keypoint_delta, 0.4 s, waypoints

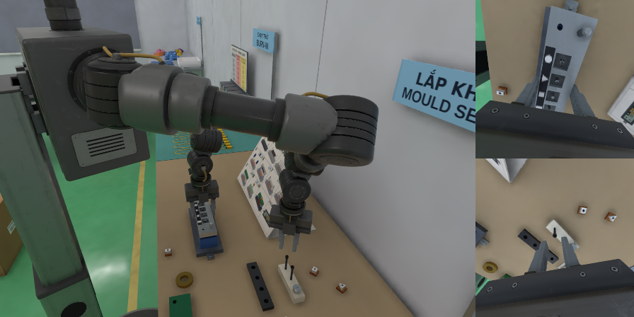R 145 607 622, 0 100 0, 96 0 -27, 27. L -123 649 822, 0 100 0, 97 0 25, 58. Base. Camera 728, 0 46 89, 100 0 0

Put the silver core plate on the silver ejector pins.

R501501501499499499499499498 L499505502489501495514501500 B500500500
